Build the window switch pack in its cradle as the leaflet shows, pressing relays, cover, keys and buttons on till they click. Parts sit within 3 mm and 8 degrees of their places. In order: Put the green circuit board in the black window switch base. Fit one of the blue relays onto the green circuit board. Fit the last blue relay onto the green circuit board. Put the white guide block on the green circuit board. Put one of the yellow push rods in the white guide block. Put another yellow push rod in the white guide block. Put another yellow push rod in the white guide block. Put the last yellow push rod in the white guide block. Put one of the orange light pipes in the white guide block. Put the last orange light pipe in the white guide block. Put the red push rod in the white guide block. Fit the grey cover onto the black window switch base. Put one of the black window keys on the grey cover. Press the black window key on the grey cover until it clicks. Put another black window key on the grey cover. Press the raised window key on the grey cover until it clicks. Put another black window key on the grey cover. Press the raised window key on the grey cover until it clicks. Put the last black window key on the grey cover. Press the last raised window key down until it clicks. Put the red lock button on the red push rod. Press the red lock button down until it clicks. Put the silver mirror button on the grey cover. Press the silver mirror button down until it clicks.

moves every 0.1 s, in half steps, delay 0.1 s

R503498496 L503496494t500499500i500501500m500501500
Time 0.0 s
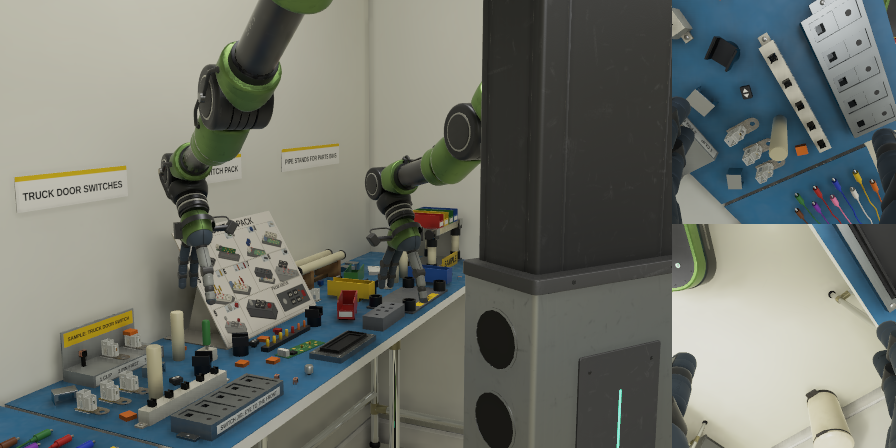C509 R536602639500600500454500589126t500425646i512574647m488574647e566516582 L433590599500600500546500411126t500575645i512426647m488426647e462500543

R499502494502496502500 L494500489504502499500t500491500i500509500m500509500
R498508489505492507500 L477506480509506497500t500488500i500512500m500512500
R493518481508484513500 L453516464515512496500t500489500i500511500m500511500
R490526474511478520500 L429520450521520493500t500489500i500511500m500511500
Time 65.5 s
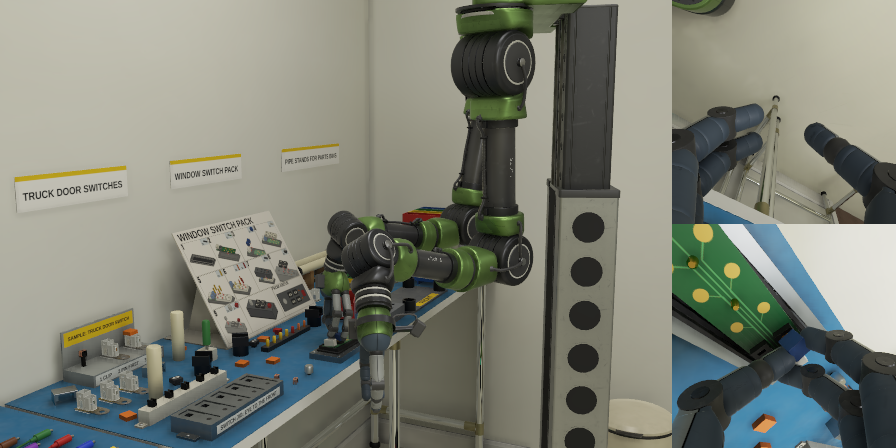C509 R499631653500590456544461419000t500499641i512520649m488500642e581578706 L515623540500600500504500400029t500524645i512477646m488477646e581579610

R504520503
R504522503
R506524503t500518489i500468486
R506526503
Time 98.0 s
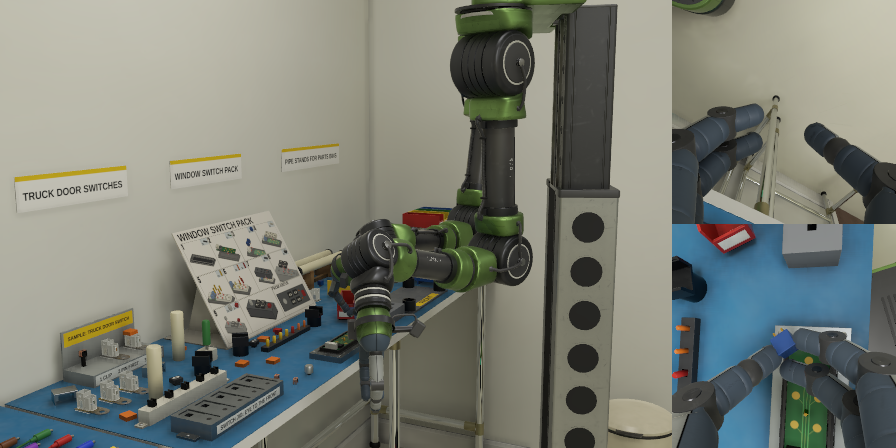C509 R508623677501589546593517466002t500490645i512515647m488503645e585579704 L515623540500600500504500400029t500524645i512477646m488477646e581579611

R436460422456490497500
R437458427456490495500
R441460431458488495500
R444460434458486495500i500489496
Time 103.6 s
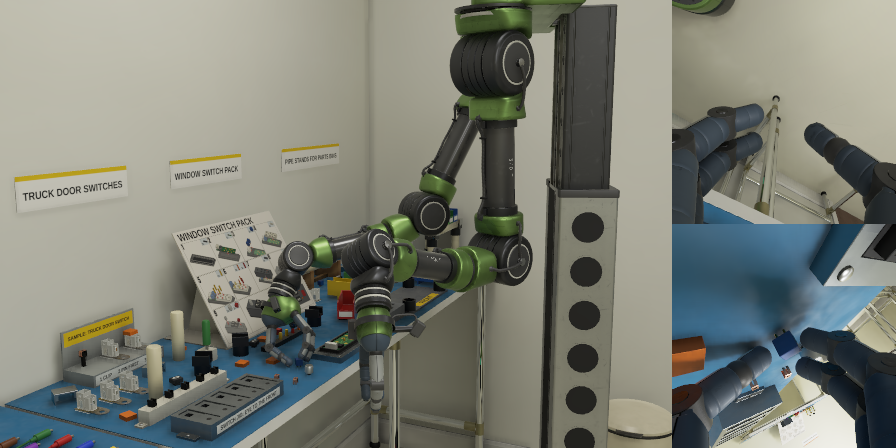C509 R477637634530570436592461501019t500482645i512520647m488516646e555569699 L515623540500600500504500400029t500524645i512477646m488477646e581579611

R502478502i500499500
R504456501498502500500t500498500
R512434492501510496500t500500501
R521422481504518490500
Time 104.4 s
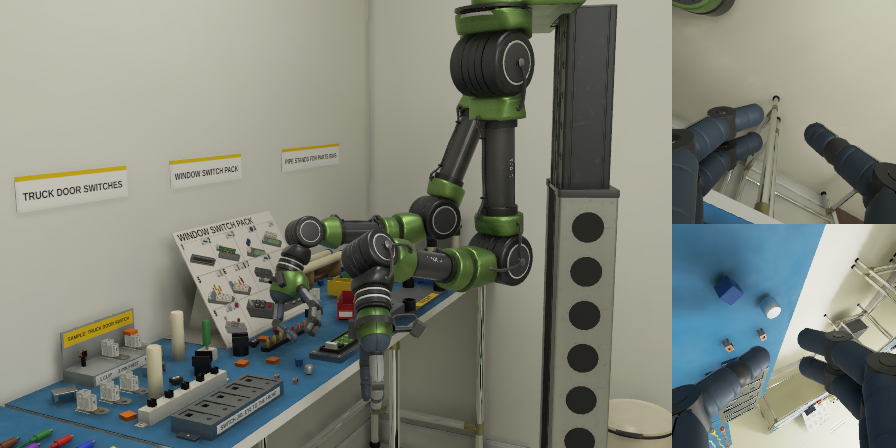C509 R481621629525571434587454483020t500481645i512518647m488518646e561572699 L515623540500600500504500400029t500524645i512477646m488477646e581579611

R515478484511538484500t500499500
R512486488511540486500
R510494489511540486500
R505498493512540488500
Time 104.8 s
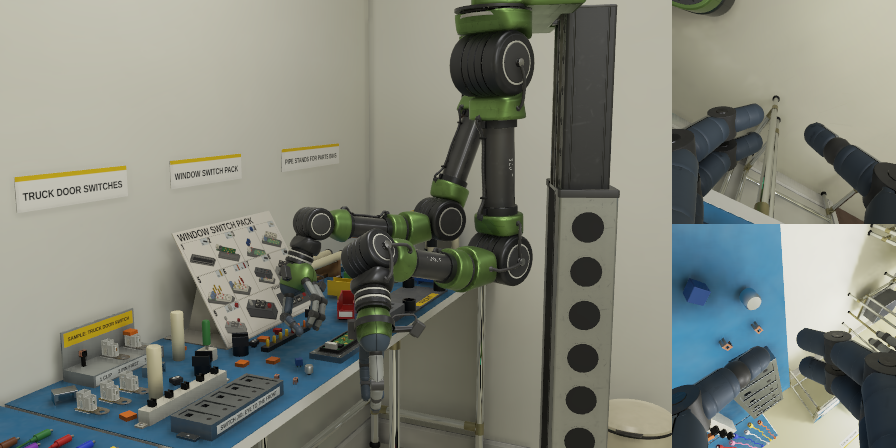C509 R483618627517572433577448463020t500481645i512518647m488518646e564573698 L515623540500600500504500400029t500524645i512477646m488477646e581579611

R503502494512540488500
R498504498514540490500
R498510500513540492500
R496514501515538494500
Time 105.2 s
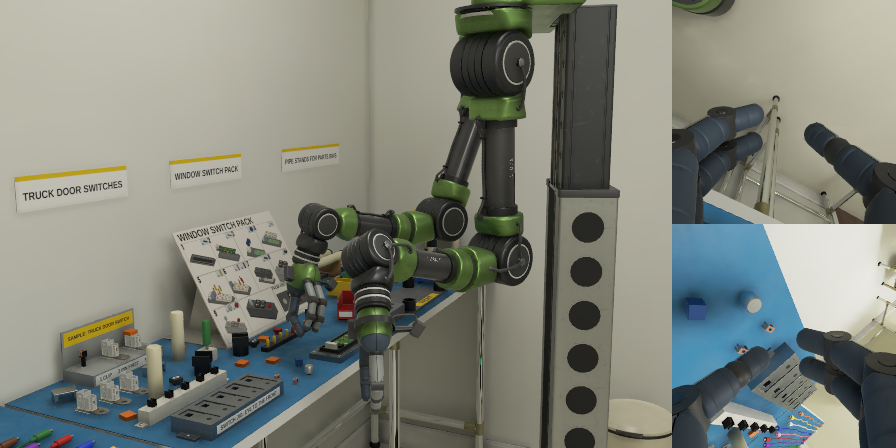C509 R483618625506577436560446441020t500481645i512518647m488518646e565573696 L515623540500600500504500400029t500524645i512477646m488477646e581579611

R495516503515538494500
R495516505517540495500
R492518509517540497500
R494522511518540499500
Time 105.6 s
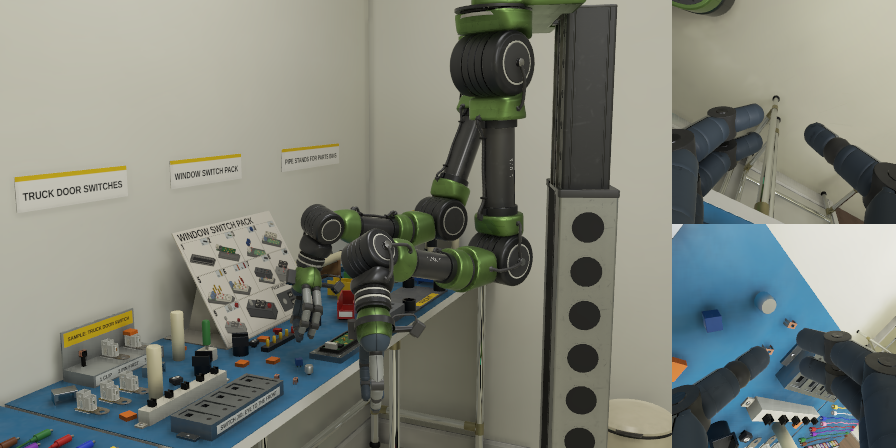C509 R482622626492583445539452422020t500481645i512518647m488518646e564572693 L515623540500600500504500400029t500524645i512477646m488477646e581579611

R494522513518538499500
R494522513520538501500
R493520517522538502500
R493522519522538504500
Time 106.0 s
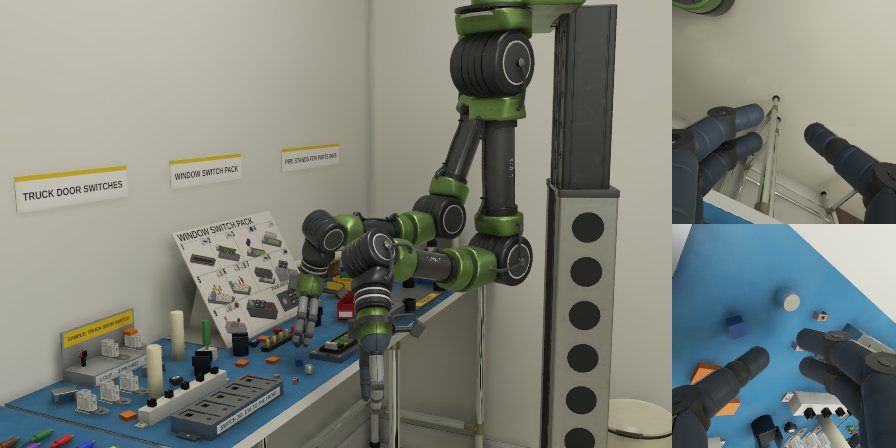C509 R480626629480589458518462409020t500481645i512518647m488518646e562570689 L515623540500600500504500400029t500524645i512477646m488477646e581579611

R495520519523534506500
R495518519521532506500
R497512516517524505500
R498508512513518504500
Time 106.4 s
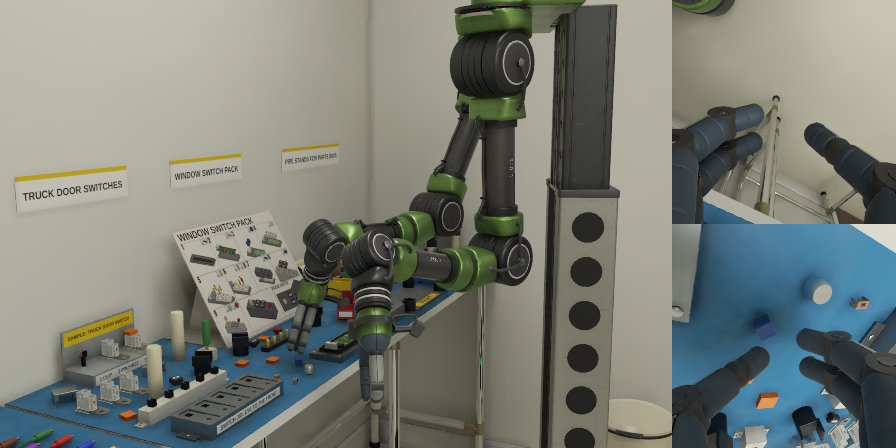C509 R478630632471593476499475403020t500481645i512518647m488518646e560568685 L515623540500600500504500400029t500524645i512477646m488477646e581579611

R501504508508510503500
hold
hold
hold
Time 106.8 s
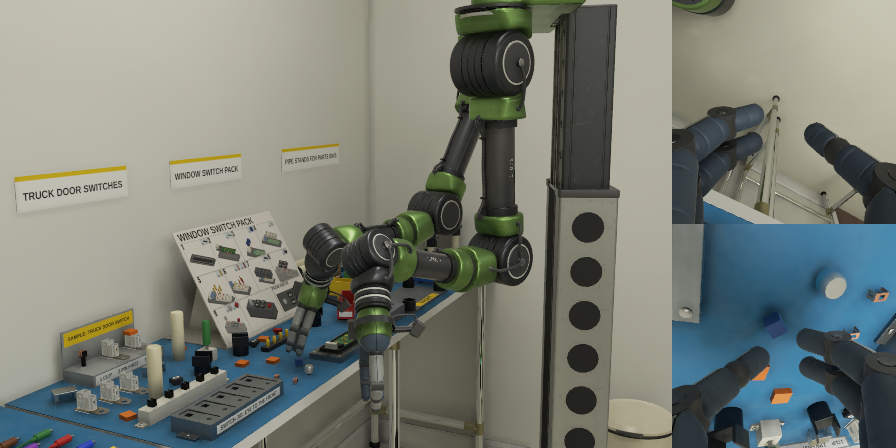C509 R478631634468593482493479402020t500481645i512518647m488518646e559567683 L515623540500600500504500400029t500524645i512477646m488477646e581579611

R504502503500504500500
R504508503500510500500
R504512503500514500500
R504516503500514500500
R504520503500510500500
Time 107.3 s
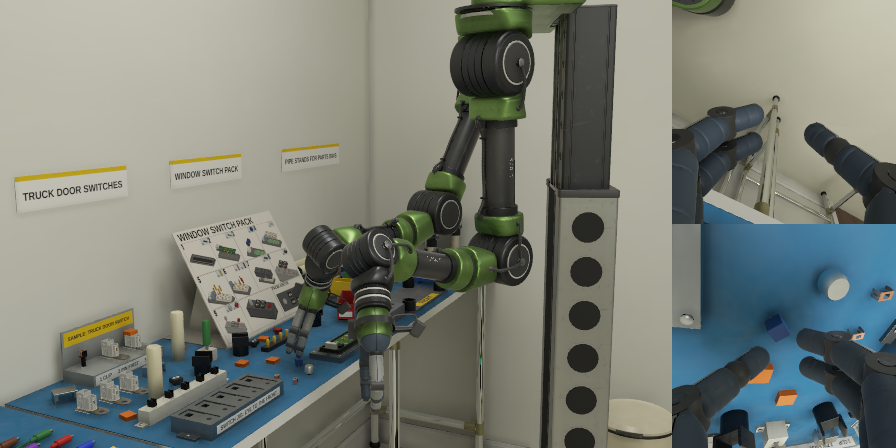C509 R478632634467593484489479403020t500481645i512518647m488518646e559566682 L515623540500600500504500400029t500524645i512477646m488477646e581579611

R504522503
R504516501
hold
hold
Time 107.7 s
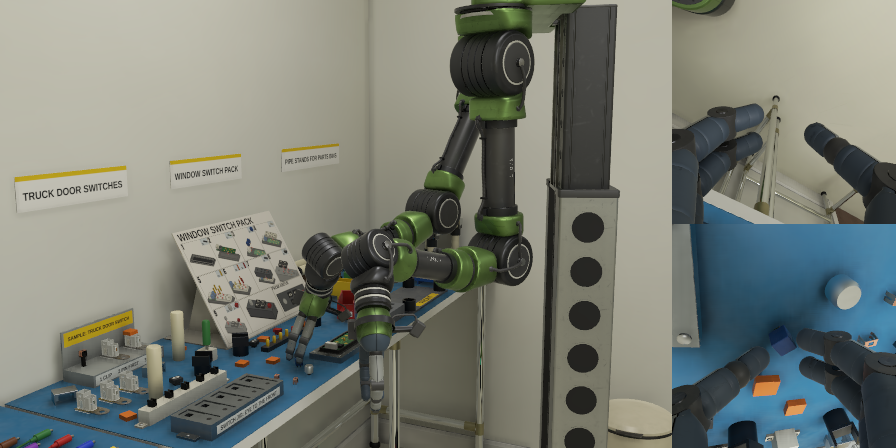C509 R478636634467593486484479403020t500481645i512518647m488518646e558566681 L515623540500600500504500400029t500524645i512477646m488477646e581579611

hold
Rt500503500i500496500m500497500
Rt500504500i500495500m500496500
Ri500495500m500496500
Rt500504500i500495500m500496500
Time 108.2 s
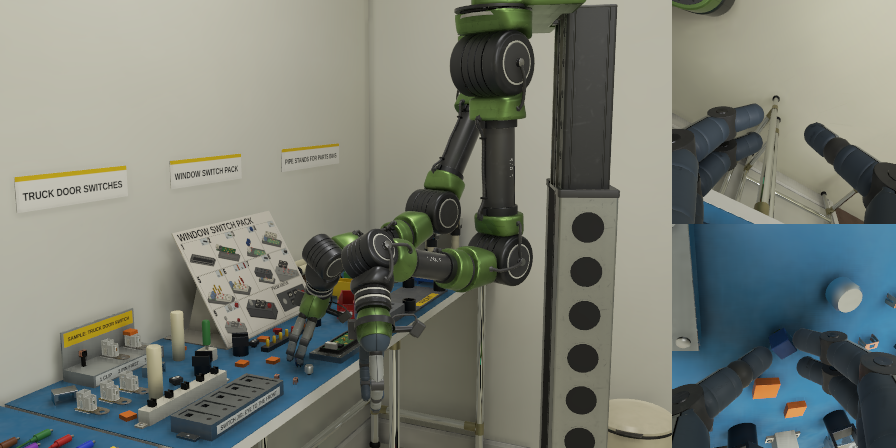C509 R478637634467593486484479403015t500483645i512514647m488516646e558566681 L515623540500600500504500400029t500524645i512477646m488477646e581579611

Rt500504500i500495500m500496500
Ri500495500m500496500
Rt500499500i500500499m500496500
Rt500498500i500500499m500496500
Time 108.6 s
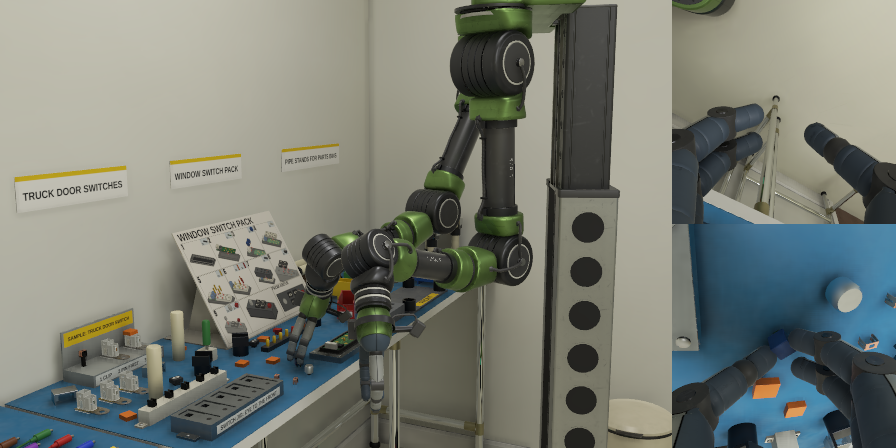C509 R478636634467593485484479403009t500486645i512512648m488511646e558566681 L515623540500600500504500400029t500524645i512477646m488477646e581579611

Rm500496500
Rm500495500
Rm500498500
Rt500511496i500491497m500493497
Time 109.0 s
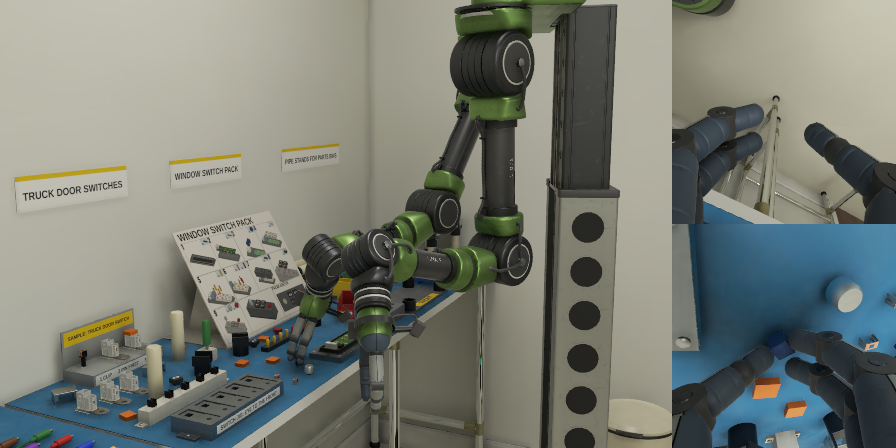C509 R478637634467593486484479403008t500484645i512512647m488507647e558566681 L515623540500600500504500400029t500524645i512477646m488477646e581579611

Rt500522490i500483493m500486493
Rt500528485i500477489m500481489
R502496502t500523486i500475487
R502478502t500521488i500473486
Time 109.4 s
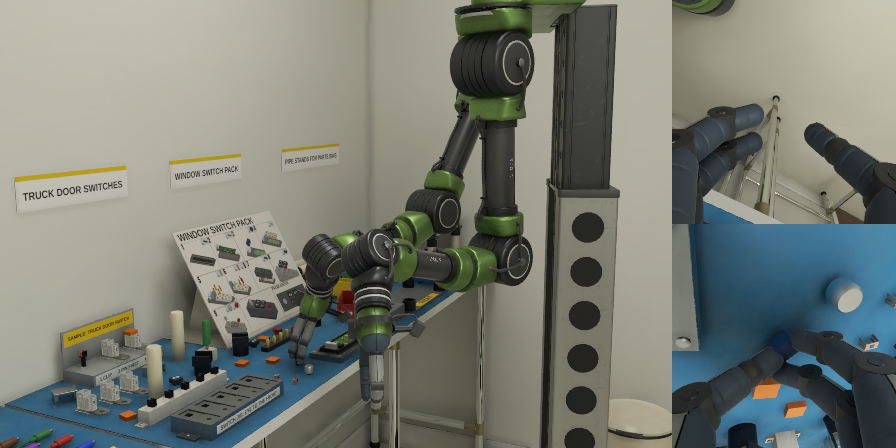C509 R478637634467593486484479403000t500491643i512513647m488497642e558566681 L515623540500600500504500400029t500524645i512477646m488477646e581579611

R504462503500498500500t500520489i500472485m500490494
R509456508497490495500t500519490i500471485
R518462515491480490500
R525472522488472486500
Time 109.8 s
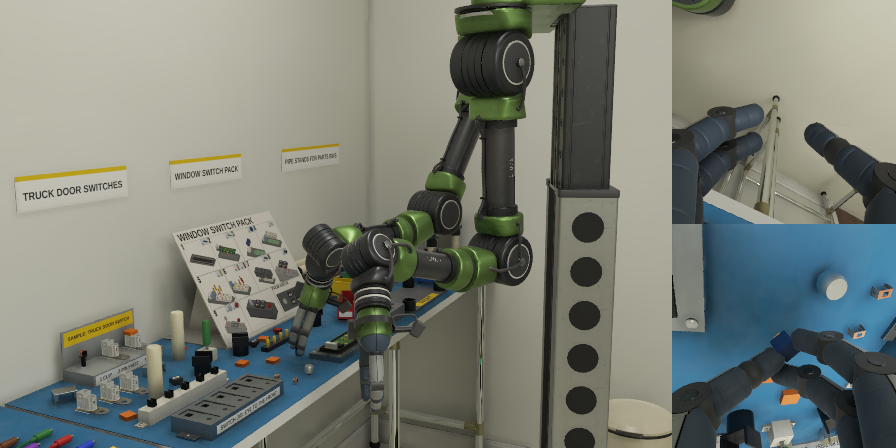C509 R479631634469594483488479403000t500492642i512513647m488497641e559567683 L515623540500600500504500400029t500524645i512477646m488477646e581579611

R528480527486466486500
R532484530486462487500
R534484530488460490500
R537480533487460492500
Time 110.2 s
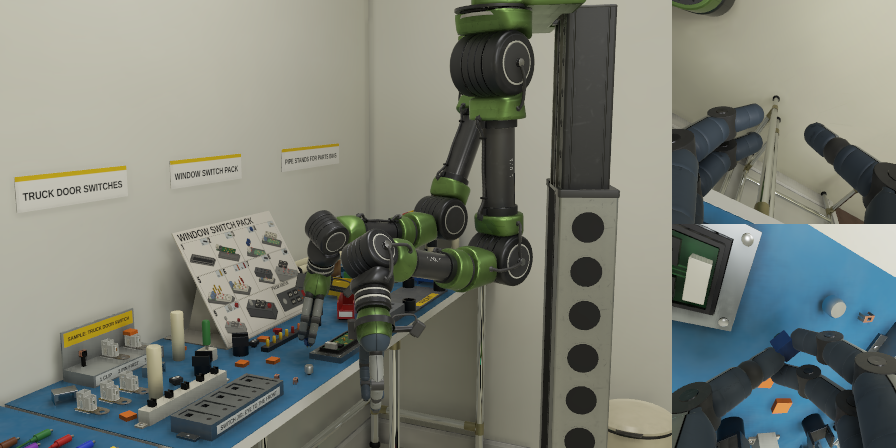C509 R484627639482594470506471405000t500492642i512513647m488496641e563571690 L515623540500600500504500400029t500524645i512477646m488477646e581579611

R539478535489460492500
R540474537489460494500
R540472539490460496500t500518491i500471484
R542470540490458498500
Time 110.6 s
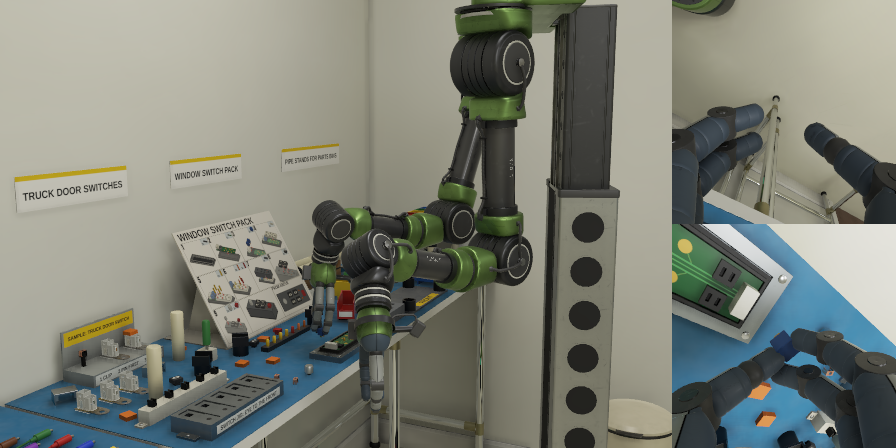C509 R490624644493592462525464410000t500492642i512513647m488496641e570575697 L515623540500600500504500400029t500524645i512477646m488477646e581579611

R540474541492460501500
R535502534494466501500
R526532527496476501500
R516550515498486502500
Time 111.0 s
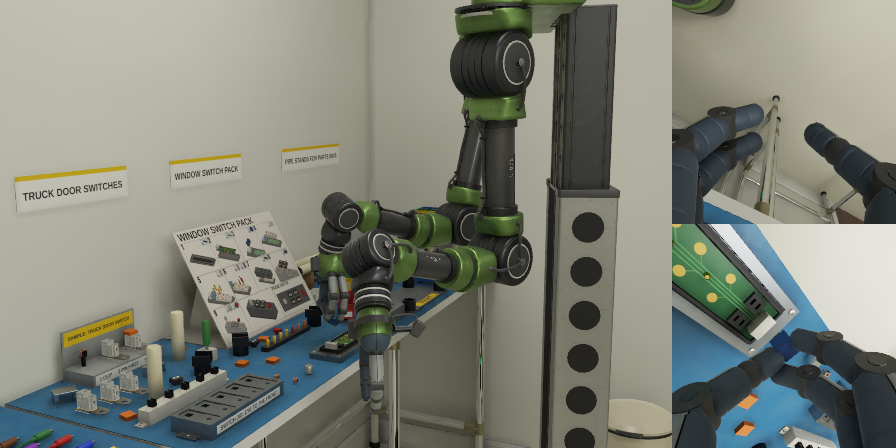C509 R498621651504590456547460422000t500491643i512513647m488496641e577577704 L515623540500600500504500400029t500524645i512477646m488477646e581579611

R507548507
R504532503i500470483
hold
hold
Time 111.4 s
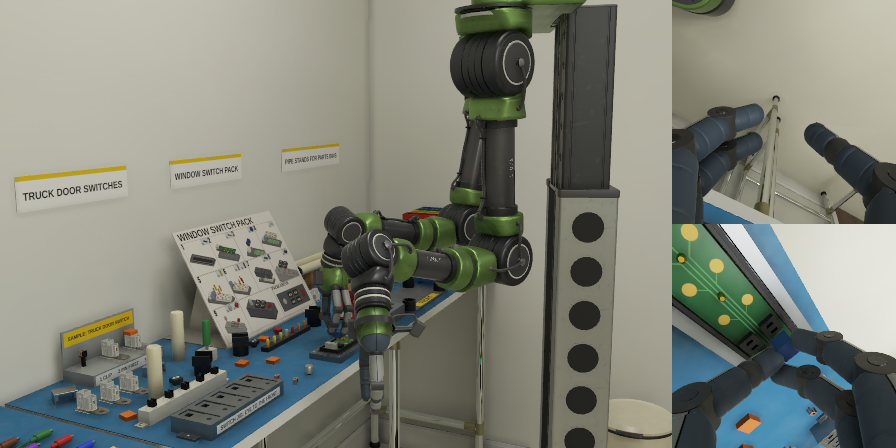C509 R499628652506590456551459424000t500491643i512513647m488496641e580578706 L515623540500600500504500400029t500524645i512477646m488477646e581579611

hold
R504500503
R505502505
hold
hold
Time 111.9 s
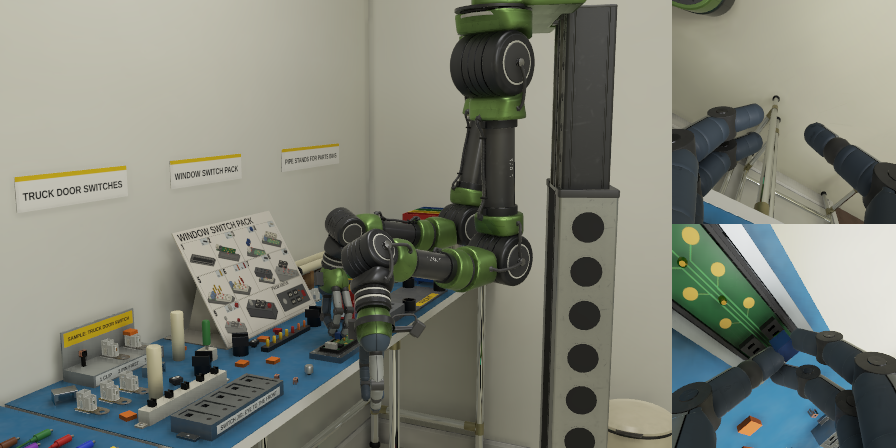C509 R500629652506590456551459424000t500491643i512513647m488496641e580578706 L515623540500600500504500400029t500524645i512477646m488477646e581579611

hold
R502502500t500518492
R502506500
R502508502i500469482
hold
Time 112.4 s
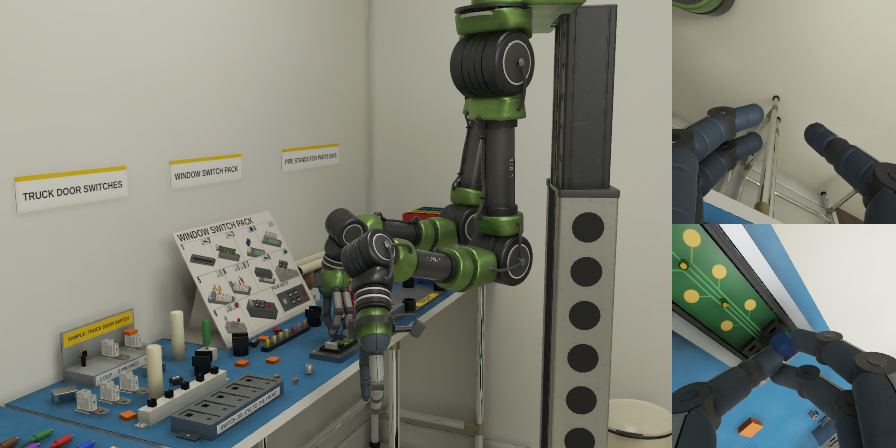C509 R500629652506590456551459424000t500491643i512512647m488496641e580578706 L515623540500600500504500400029t500524645i512477646m488477646e581579611

R502504502
R502504500
R502506500
R502506500
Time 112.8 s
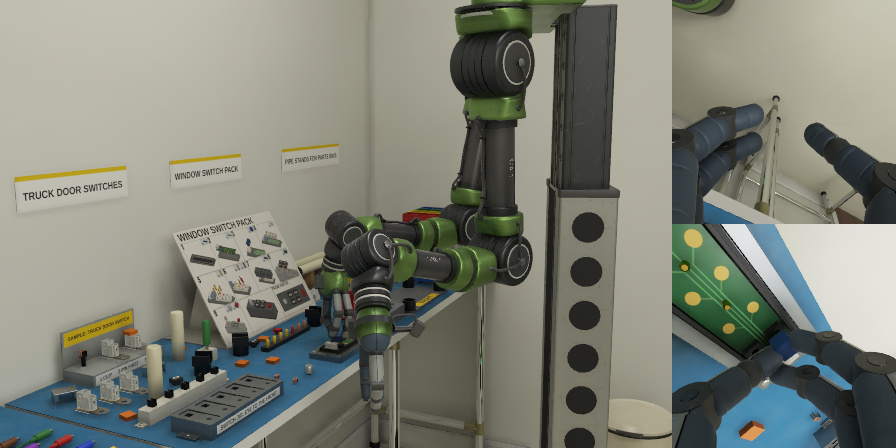C509 R500631653506590456551459424000t500490644i512512647m488496641e580578706 L515623540500600500504500400029t500524645i512477646m488477646e581579611

R504508503
R504510503
R504512503
R504512501
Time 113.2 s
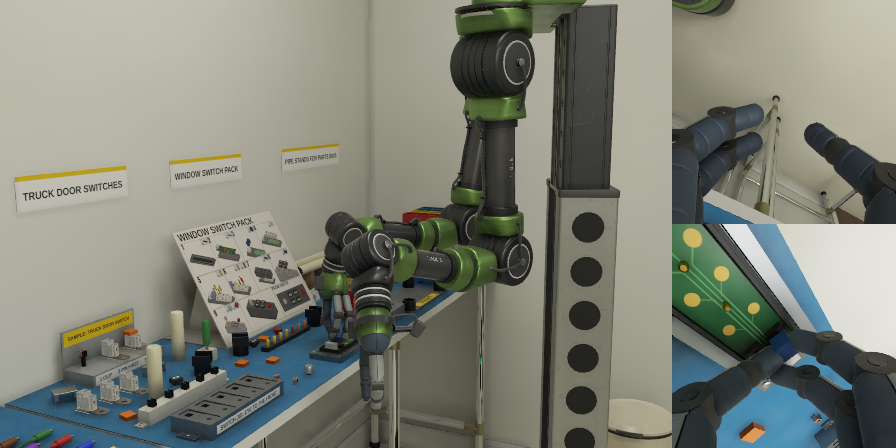C509 R500631653506590456551459424000t500490644i512512647m488496641e581578706 L515623540500600500504500400029t500524645i512477646m488477646e581579611

R504514501
R504516503
R504518503
R504518503
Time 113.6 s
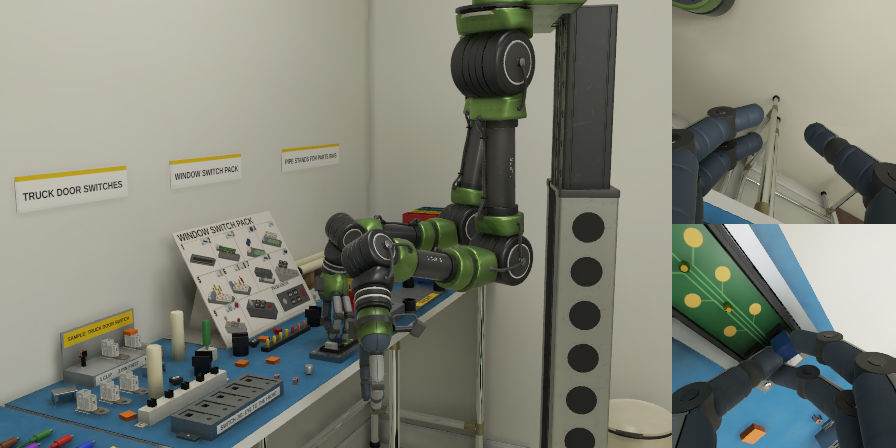C509 R499632653505589456551459424000t500491644i512512646m488496641e580578706 L515623540500600500504500400029t500524645i512477646m488477646e581579611

R506520503
R506520503t500523486i500475489
hold
hold
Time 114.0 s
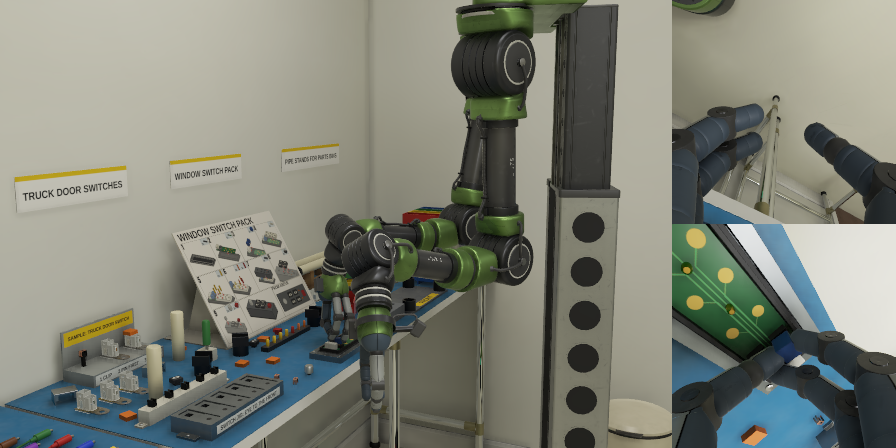C509 R499633653505589455551459424000t500492643i512513646m488496641e580578706 L515623540500600500504500400029t500524645i512477646m488477646e581579611

hold
R504514501t500519489
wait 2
R504510501
R504508501
R502504500
R502502502
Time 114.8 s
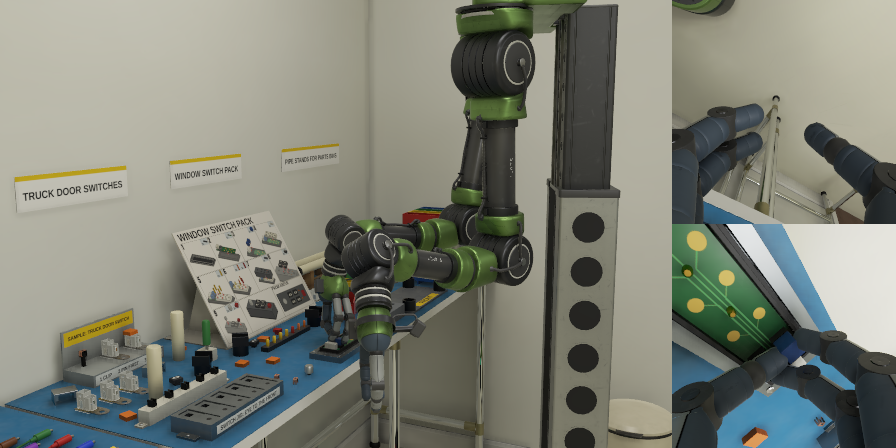C509 R500633653506589455551459424000t500494641i512515647m488496641e581578706 L515623540500600500504500400029t500524645i512477646m488477646e581579611

R502500502
R502498502t500515492i500478491m500493496
Rt500505498i500492498m500497499
Rt500499500i500501500m500501500
Rt500498500i500502500m500502500
R502500500i500502499m500503499
Rt500501499m500502500
hold
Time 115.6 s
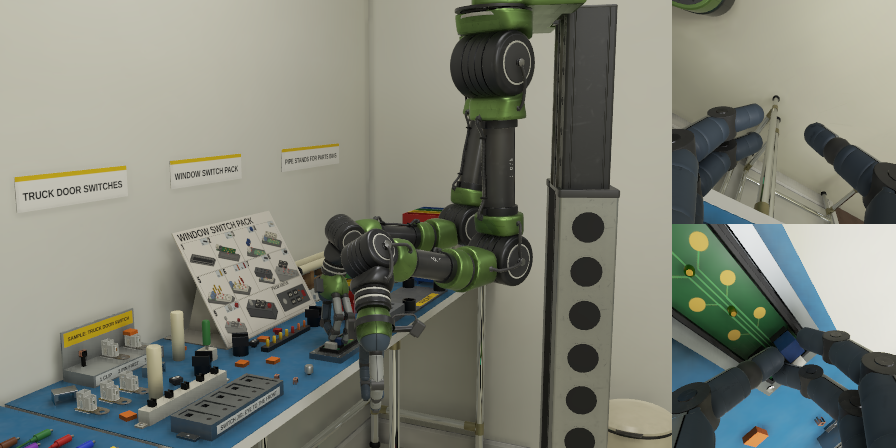C509 R499633653506590456551459424000t500491642i512518648m488498641e581578706 L515623540500600500504500400029t500524645i512477646m488477646e581579610

hold
hold
hold
hold
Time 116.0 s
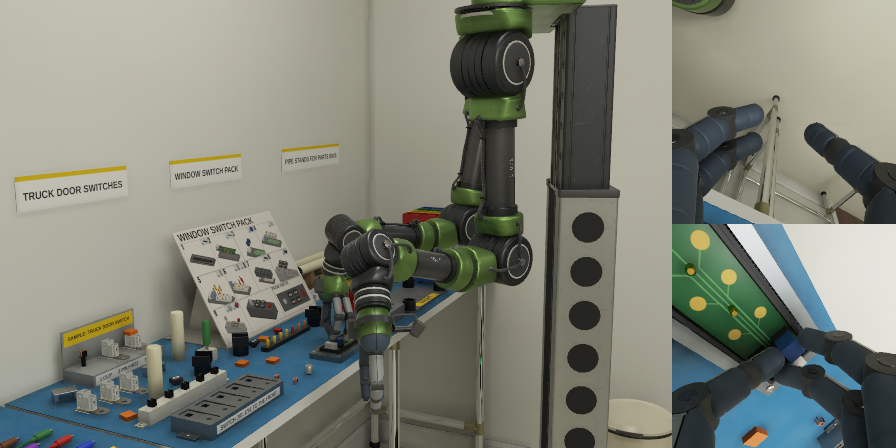C509 R499633653506590456551459424000t500492642i512519647m488499641e581578706 L515623540500600500504500400029t500524645i512477646m488477646e581579611

R502498502
R502494502t500496500i500503500m500507501
R502486502t500488502i500508499m500519504
R502478500t500487503m500521505
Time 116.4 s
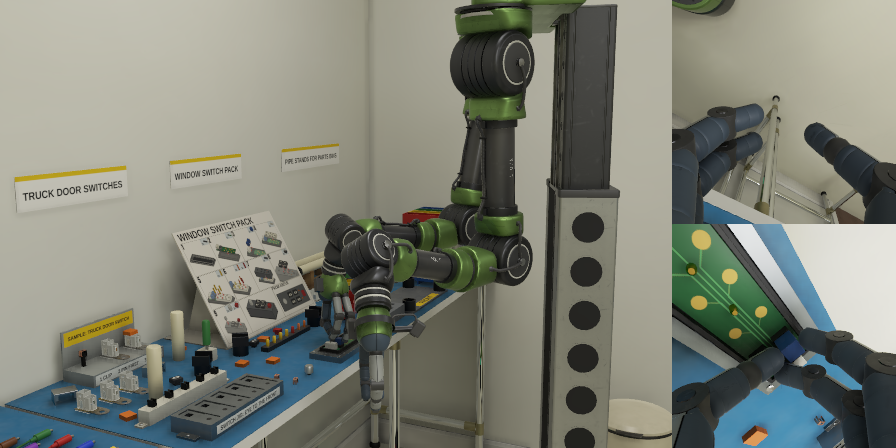C509 R499632653506590456551459424004t500490642i512520647m488502641e581578706 L515623540500600500504500400029t500524645i512477646m488477646e581579611

R504480501504496501500t500489503i500503500m500516504
R506484499508490503500i500499500m500509502
R509490495513484506500t500497501m500505501
R509492493517478509500m500503501
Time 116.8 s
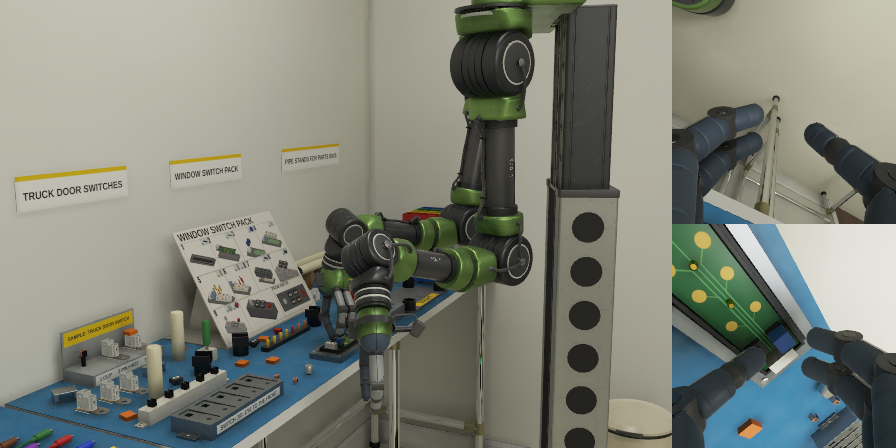C509 R500629653506591458553461424027t500478645i512525647m488520646e580578706 L515623540500600500504500400029t500524645i512477646m488477646e581579611

R514492490523472510500
R516492490525470510500t500499500
R518490489527468511500
R518492491525468510500
